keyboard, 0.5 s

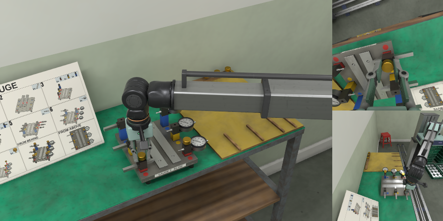R -97 820 866, 0 100 0, -97 0 -24, 24. Base. Camera 926, -2 60 80, 100 3 0

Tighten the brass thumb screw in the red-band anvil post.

> e19 x24
